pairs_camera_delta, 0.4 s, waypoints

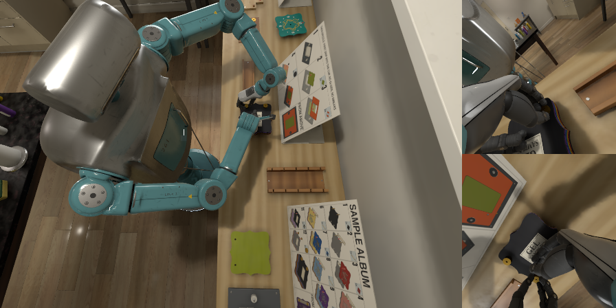R 108 -182 938, 17 -74 65, 0 66 75, 5, tips 15 37 125, 21 57 125, 4 57 125. L 74 -230 973, 7 31 95, 99 -14 -2, 11, tips 15 -33 125, 24 -61 126, 6 -59 125. Base. Camera 1718, -6 -32 -95

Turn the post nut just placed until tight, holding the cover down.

R: position x=+2 y=+6 z=+12 rotation rx=+1.2 ry=+0.3 rz=-0.1 grip=+8 thumb thumb_x=+0 thumb_y=-1 thumb_z=+0 index index_x=+0 index_y=+0 index_z=+0 middle middle_x=+0 middle_y=+16 middle_z=+3 | L: position x=+0 y=+2 z=+9 rotation rx=+1.6 ry=+6.6 rz=+20.2 grip=-11 thumb thumb_x=+1 thumb_y=-11 thumb_z=-3 index index_x=-1 index_y=+5 index_z=-2 middle middle_x=+0 middle_y=+2 middle_z=-1 | base forward=+0 left=+0 turn_left=+0.0
